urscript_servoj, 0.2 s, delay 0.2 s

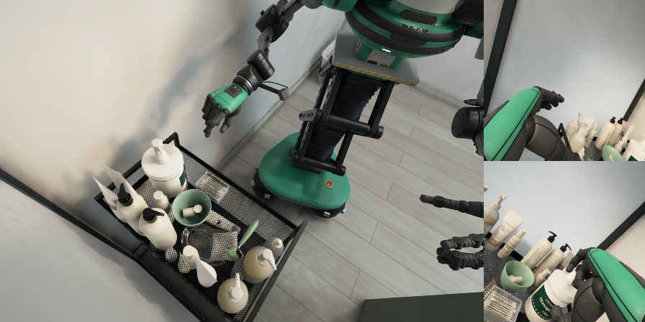R joints -23 31 17 128 -8 -44 41, 453 -418 899, 48 -26 -84, 80 -27 54, 40, tips 15 9 115, 15 84 116, 6 44 74, -10 40 66, -21 39 59. L joints 31 16 -11 89 83 -51 4, 593 49 1016, 2 -93 -37, -94 12 -33, 96, tips 15 12 123, 21 -106 124, 4 -106 125, -13 -107 122, -28 -104 102. Torso joints 270. Camera 828 -287 1382, -54 -7 -84, -27 96 10
servoj([-0.4022, 0.5440, 0.2887, 2.2427, -0.1436, -0.7740, 0.7235]) # right
rq_move(150) # right
set_thumb([0.015, 0.009, 0.115]) # right
set_index([0.015, 0.084, 0.116]) # right
set_middle([0.006, 0.044, 0.074]) # right
set_ring([-0.010, 0.040, 0.066]) # right
set_little([-0.021, 0.039, 0.059]) # right
servoj([0.5411, 0.2782, -0.1856, 1.5562, 1.4502, -0.8853, 0.0718]) # left
rq_move(0) # left
set_thumb([0.015, 0.012, 0.123]) # left
set_index([0.021, -0.106, 0.124]) # left
set_middle([0.004, -0.106, 0.125]) # left
set_ring([-0.013, -0.107, 0.122]) # left
set_little([-0.028, -0.104, 0.102]) # left
set_torso([0.270])

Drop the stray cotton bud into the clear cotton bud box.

servoj([-0.4408, 0.5390, 0.3215, 2.2642, -0.1160, -0.7306, 0.7326]) # right
rq_move(149) # right
set_little([-0.021, 0.039, 0.060]) # right
servoj([0.5414, 0.2781, -0.1860, 1.5562, 1.4491, -0.8849, 0.0725]) # left
